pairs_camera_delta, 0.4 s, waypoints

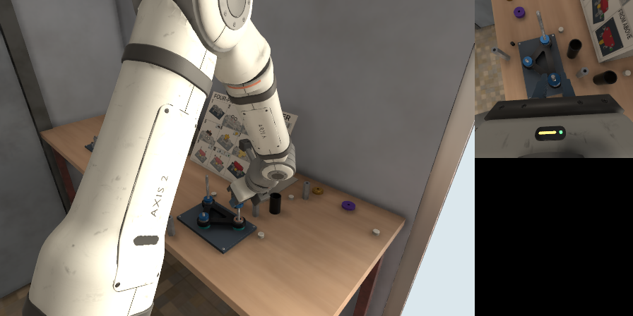R 4 111 788, -35 48 81, 80 -29 52, 25. Base. Camera 571, -1 -88 -47

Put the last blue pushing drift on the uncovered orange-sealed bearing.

position x=+0 y=+41 z=+22 rotation rx=+0.0 ry=+0.1 rz=+0.0 grip=-5 | base forward=+0 left=+0 turn_left=+0.0
